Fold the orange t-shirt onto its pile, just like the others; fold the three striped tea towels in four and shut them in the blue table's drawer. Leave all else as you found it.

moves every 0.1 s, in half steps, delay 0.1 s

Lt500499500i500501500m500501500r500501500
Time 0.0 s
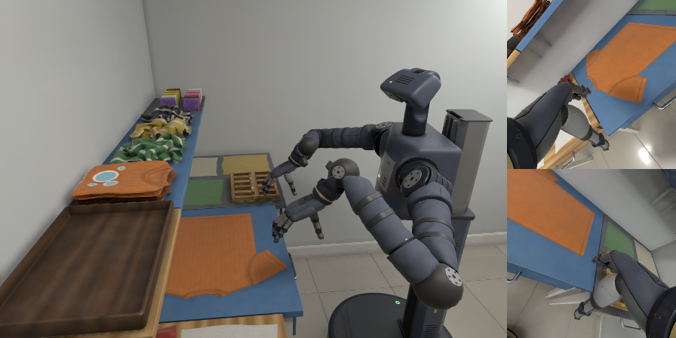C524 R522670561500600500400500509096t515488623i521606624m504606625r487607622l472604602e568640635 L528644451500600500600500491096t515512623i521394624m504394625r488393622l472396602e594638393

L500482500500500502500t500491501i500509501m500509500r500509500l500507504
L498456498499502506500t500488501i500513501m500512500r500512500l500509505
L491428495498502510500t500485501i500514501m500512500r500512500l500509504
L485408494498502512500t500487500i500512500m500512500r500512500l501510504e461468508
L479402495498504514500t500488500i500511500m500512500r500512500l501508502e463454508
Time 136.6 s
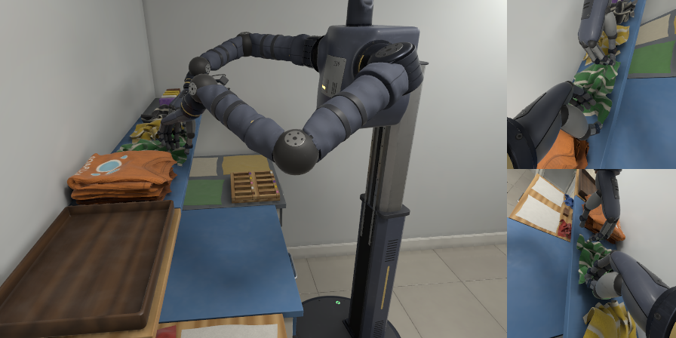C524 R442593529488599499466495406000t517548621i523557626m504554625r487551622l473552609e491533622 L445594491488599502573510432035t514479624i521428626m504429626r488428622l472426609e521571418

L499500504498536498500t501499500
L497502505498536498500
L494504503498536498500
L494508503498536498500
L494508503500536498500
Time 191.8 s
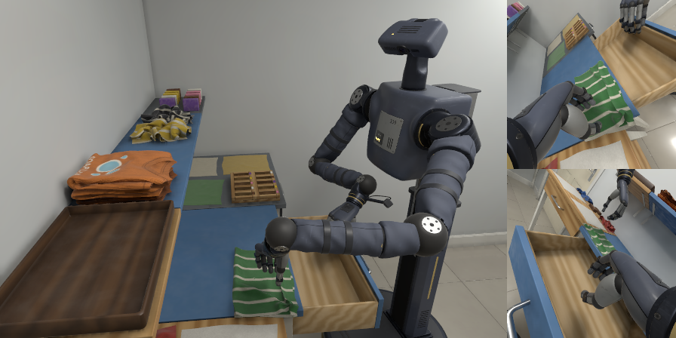C524 R569686500478596485430474433036t515521624i521573625m504572625r487572622l473574609e565655598 L512665435497600497514497401035t515478624i521428625m504428626r488427622l472425609e590618412

R449482461511466492500e430450479 L466512526503498504500
R447484460511466492500 L466514528
R445486458513466492500 L468514527501500504500
R442488454509466493500 L468514531501500504500
R442490452505468493500 L469514533503498504500
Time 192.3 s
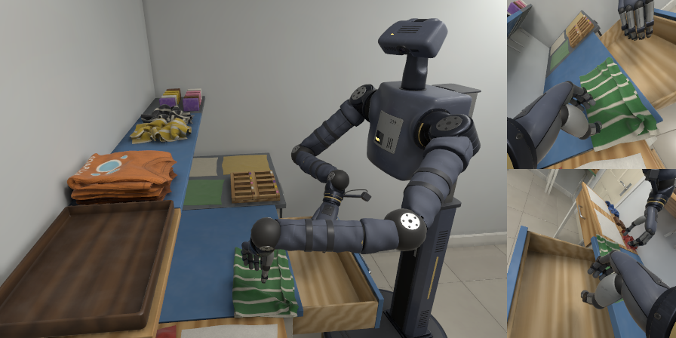C524 R554681488490599493458489410036t515521624i521573625m504572625r487572622l473574609e546641592 L502669443494600499515500401035t515478624i521428625m504428626r488427622l472425609e582619419

R438490451505468493500 L471514537503498504500
R435490447505468493500 L472516541
R435494445503470493500 L472518541501500504500
R435496445503470495500 L474522539503498504500
R431500450501472496500 L479528536
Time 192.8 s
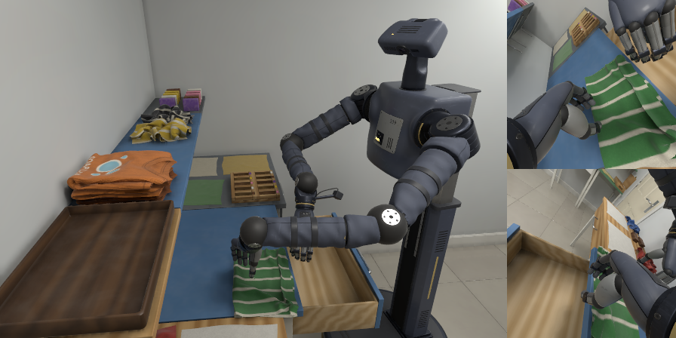C524 R536679474498600496488496401036t515521624i521573625m504572625r487572622l473574609e535626580 L493673454491600500516502401035t515478624i521428625m504428626r488427622l472425609e576621427

R432506456502478498500 L485532531500500502500
R446522466500486500500 L489538522
R462536478498492500500 L494542513500500502500
R480542491e514516475 L497542507
R495538497e510512488 L498536502
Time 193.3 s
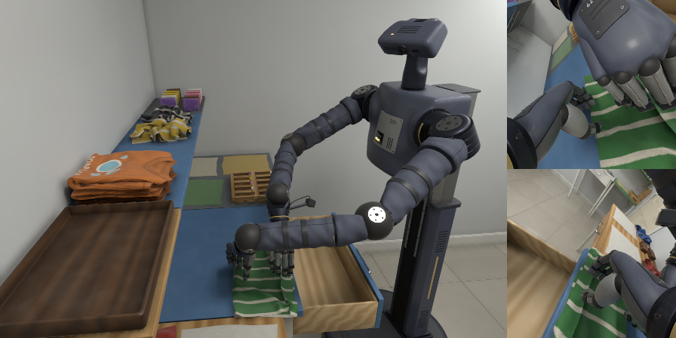C524 R520683463501600497506497400036t515521624i521573625m504572625r487572622l473574609e535622564 L489683461490599501516503401035t515478624i521428625m504428626r488427622l472425609e572624435

R502524502 L500522502
hold
hold
hold
hold
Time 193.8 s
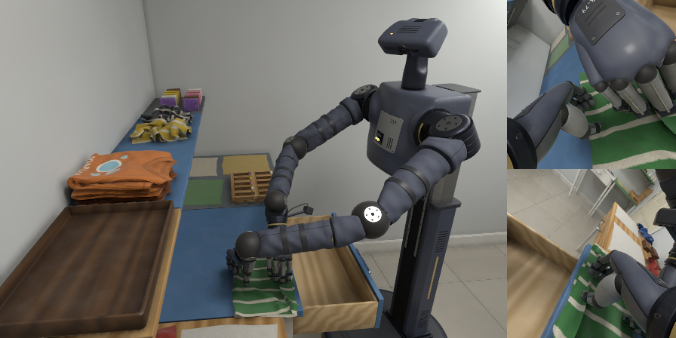C524 R520688463500600497506497400036t515521624i521573625m504572625r487572622l473574609e536624563 L489688461490599501516503401035t515478624i521428625m504428626r488427622l472425609e571625438

Rm500501500
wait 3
R500504500 L500504500
R500510500m499500501 L500510500
R500510500 L498512500
L498510500
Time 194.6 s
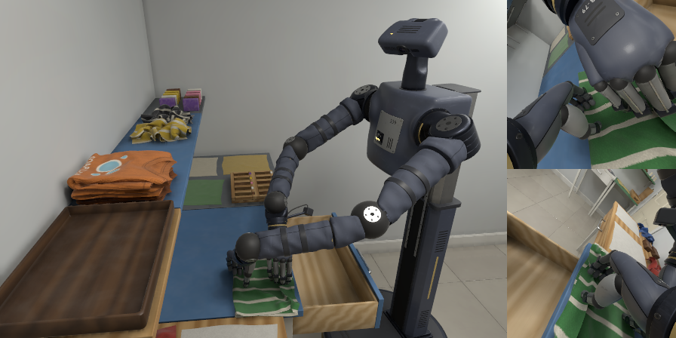C524 R520690463500600497506497400037t515521624i521573625m504573626r487572622l473574609e537624563 L489690461490599501516503401035t515478624i521428625m504428626r488427622l472425609e570625438

Rm500499500 L500510502
R500502500
R498504500 L500508500
R498506500
Li501499500
hold
Rt500503500i500499500m501498499r500494500l500495500 Lt501498500i500502500m500501500r500507500l500507500
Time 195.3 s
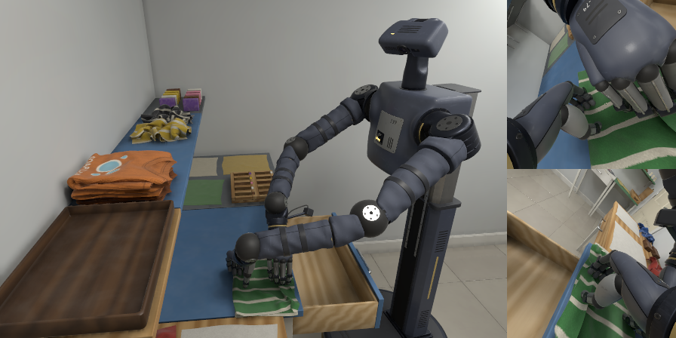C524 R520690463500600497506497400036t515521624i521573625m503572626r487572622l473574609e537624562 L489690461489599501516503401036t515479624i521428625m504428626r488427622l472425609e570625439

R498506500t501511498i500494499m501496498 Lt501490498i500506499m500503499
Rt501519496i500490498m501494498 Lt502482496i499509498m500505498
R500506500t502519495i500490498m500494499l500497500 Lt502483496i500509498m500506498r500503500l500502500
Rt502518494i500490498m500493499r500498500l500497500 L502508498t501483495i500510498m500506499r500502500l500502500
R500504500t501510497r500496500l500496500 Lt500491498m500505500r500503500l500503500
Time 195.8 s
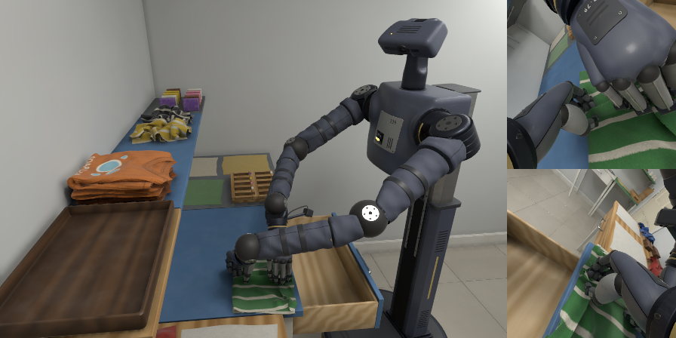C524 R520690463500600497506497400013t516537621i521564624m504566624r487567621l473569609e537625562 L489690461489599502516503401014t517464621i521436624m504433624r488434622l472432609e570625439

Rt500502501i500497500r500495500l500496500 Lt500497500i500504500r500504500l500504500
Rt499496502i500499500m500498500r500496500l500496500 Lt499503502i500501501r500504500l500504500
R500506500t499496502m500498501r500496500l499496500 L500508498t499504502m500501501r500504500l500504500
Rt499495502i500500501m500499501 Lt499505502i500500501r500503500l500503500
Rt500500501i500498500m500499500l500498500 Lt500501500i500501500m500502500r500503500l500503500
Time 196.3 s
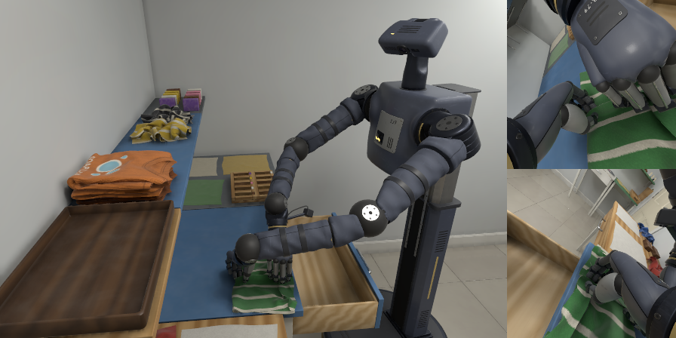C524 R520690463500600496506496400005t516541621i521561624m504561624r487561622l473563609e537625562 L489690462489599502516504401006t516460621i521441624m504438624r488439622l472437609e570625440

Rt501504500i500496500m500498500r500498500 L502508498
R498506500t501512496i500492498m500495499l500498500 Lt500494498i500504499m500503499r500502500l500502500
Rt501512495i500492498m500495499r500498500l500498500 Lt501488496i500507498m500504499
Rt502517492i500488496m500493498r500497500l500497500 Lt502481492i499511496m500506498
Rt502516493 Lt502480491i499512496m500506498r500501500
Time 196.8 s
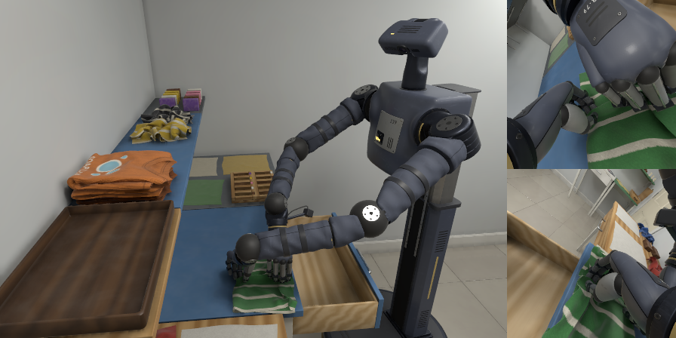C524 R520690463500600496506496400001t515543621i521559624m504558624r487557622l473559609e537625562 L489690461489599502516503401001t516458621i521443623m504442623r488443622l472441609e570625439

Rt503519491i499487495m500493498r500498500l500498500 Lt503480491i499512496r500502500l500501500
Rt503520490i499486495r500498500l500498500 Li500513495m500505498r500502500l500502500
Rt503521490m500492497 Lt503479490i500514495m501506498r500503500l500503500
Ri499485495r500498500l500498500 L498508498t503479490
R498508502t503522489i499485494m501492497 Li498515495m501507498
Ri499484494m501492497r500498500l500498500 Lt502478489r500502500l501501500
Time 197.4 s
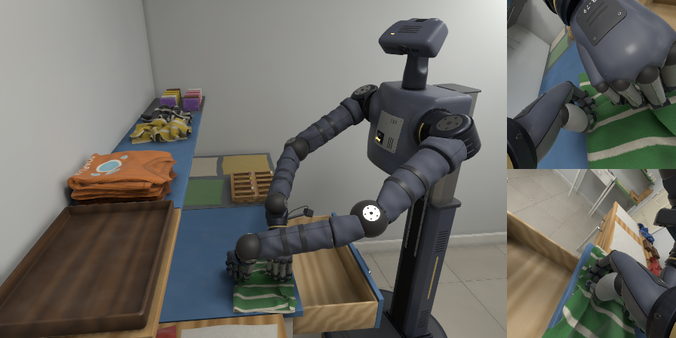C524 R520690463500600496506496400000t516543621i521558625m503557624r487554622l473556609e537625562 L489690461489599502516503401000t516457621i522443624m505444624r487446622l472444609e570625439

Rt503523489m501491497 Li499515494l501501500
Lt503477489i500516494m500507497l500502500
Rr500499500l500499500 Lr500501500
Rt503524488i500483493m501491496r500498500 Lt502476489
R498500502l500499500 L501500496i498516493m500508497r500502500l500501500
R499482504504500499500 L501482494t502475488i498517493
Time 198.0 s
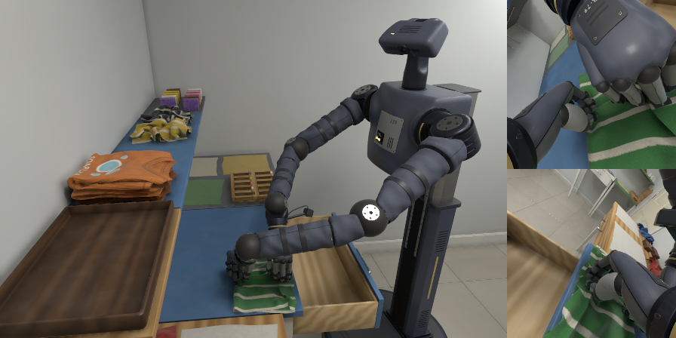C524 R520690463500600496506496400000t516543622i522557625m504556625r487552622l473553609e537625562 L489690461489599502516503401000t516458622i522444625m505445624r487448622l472446609e570625440

R499458504t503524488m500490496 L501458494
R500436502 L502436498m500508496l500501500
R504426501 L504428499t503475487r500501499
R506426501t502524488i497483493l500499500 L506426501i499518492
R510428500e481460507 L510426500m501508496
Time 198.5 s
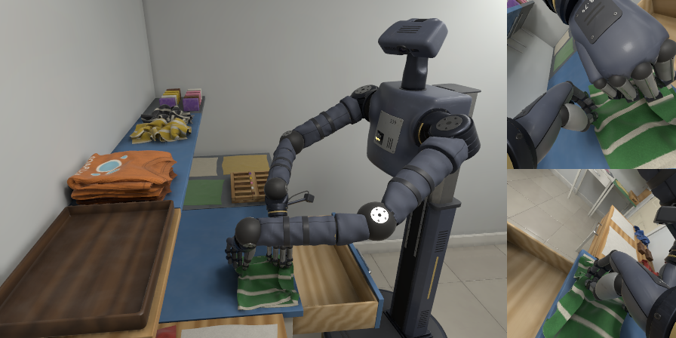C524 R520676464500600498506498400000t517544622i523557625m504554625r487551622l473553609e533619565 L490676460489599501516503401000t516457622i521444625m504445625r487450621l472448609e572623433

R516426500m501492496 L516428500
R526428500i498482493r500499500 L526430498
R538434498 L538434500
R548450497 L546450499e536492456
R554472494t504524487i500481492l500499500 L552474496
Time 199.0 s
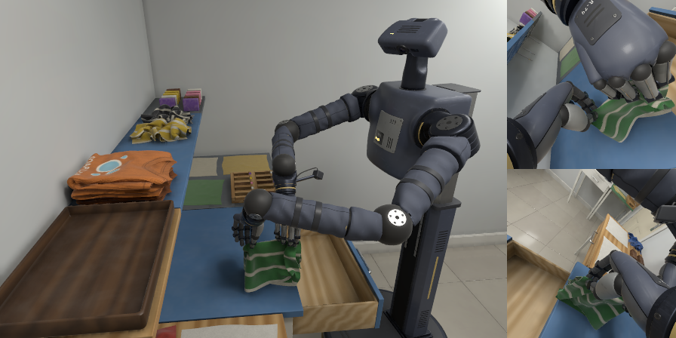C524 R527656463500600498506498400000t515544622i519557625m504554625r487550622l473552609e529609568 L497656460489599501516503401000t516457622i520444625m504445625r487450621l472448609e578619424

R559488491 L559488491
R569494487502498498500e501490484 L567494488
R574496484e505494477 L573496485
R576496482500500500500 L576498482
R576500480 L576502480
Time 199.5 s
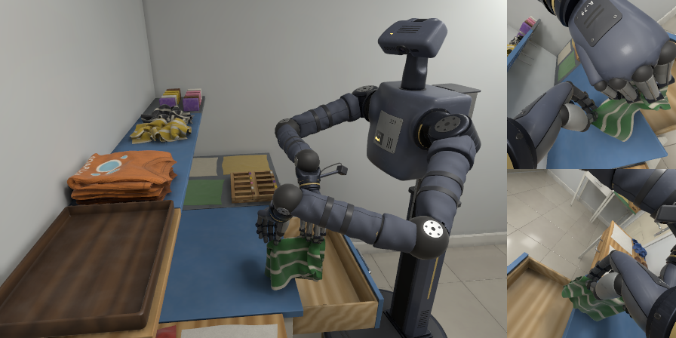C524 R545653460501600498506498400000t515544622i518558625m504554625r487550622l473551609e529607564 L515653457489599501516503401000t516457622i520444625m504445625r487450621l472448609e592620412

R572502483 L572504481
R568508483 L568508481
R568514481 L566514482
R564518482 L562520482
R558518485 L558522483
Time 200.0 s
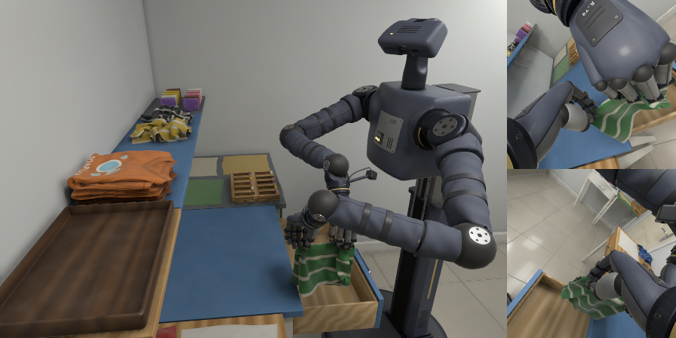C524 R563655455501600498506498400000t515544622i518558625m504554625r487550622l473551609e533610555 L532655452489599501516503401000t516457622i520444625m504445625r487450621l472448609e611619402

R550518486 L548518486
R539516490e513506478 L537516490
R523510494 L523512494
L510504496
hold
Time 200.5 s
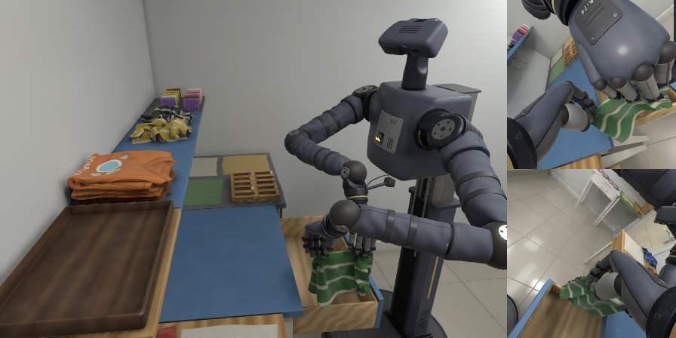C524 R575659451501600498506498400000t515544622i518558625m504554625r487550622l473551609e537613549 L545659448490599501516503401000t516457622i520444625m504445625r487450621l472448609e624616398

hold
R500500500
hold
hold
hold
hold
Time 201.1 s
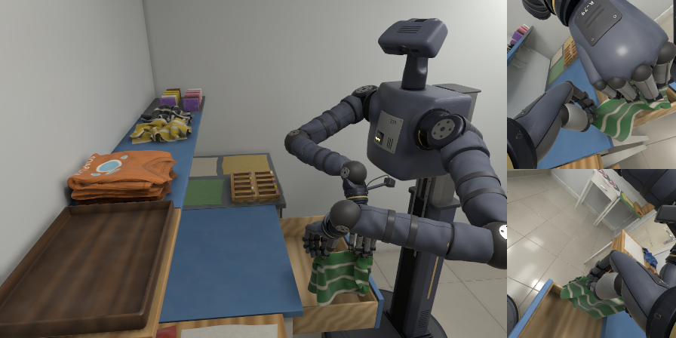C524 R575659451501600498506498400000t515544622i518558625m504554625r487550622l473551609e537613548 L545659448490599502516503401000t516457622i520444625m504446625r487450621l472448609e624616398

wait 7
R502500498 L500500498
R504500485496500501500 L502500486496500501500
R504500471492500499500 L505502469492498499500
R506504459488500498500 L506504459490498498500
R505508455486502498500 L507506454488498498500
R504516459486502500500 L506514459488498498500
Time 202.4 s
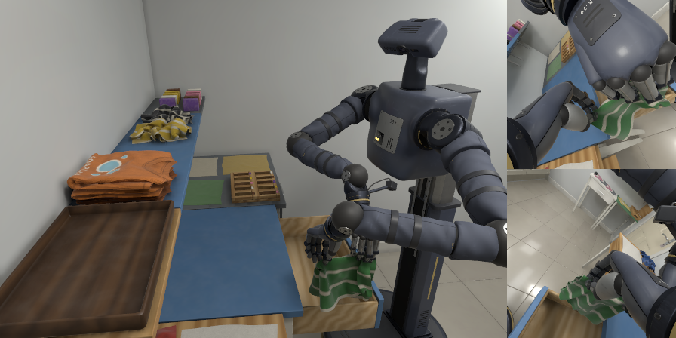C524 R576660446501600494506494400000t515544622i518558625m504554625r487550622l473551609e539615546 L545660443490599497517499401000t516458622i520444625m504446625r487450621l472448609e626614397

R503524467486500500500e523536492 L505524467488500500500
R505536477488500498500e529554504 L503538477488500500500
R502548488490500500500e526554510 L502548488490498498500
R500552502 L500552502494500499500t503474487
R498550514496500501500e516542524 L498550514
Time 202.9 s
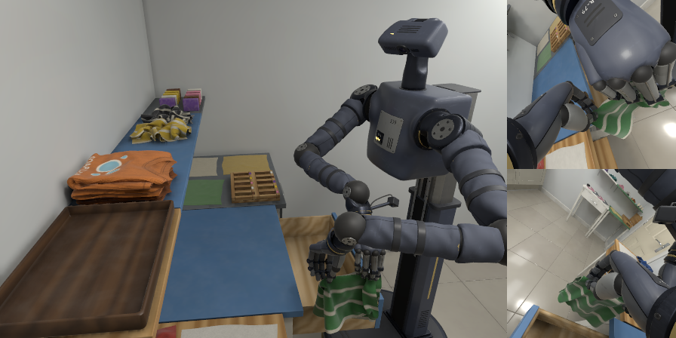C524 R577668436502598481506481402000t515544622i518558625m504554625r487550622l473551609e546625545 L547668433492599485518487403000t516458622i520444625m504446625r487450621l472448609e627614397

R498544525e517548534 L498544525498500500500
R497540531e510540539 L497538531l500501500
R496534537498500498500 L496532539498500500500
R495532543 L495530543496500501500
R495530547496500501500 L495530547496500501500
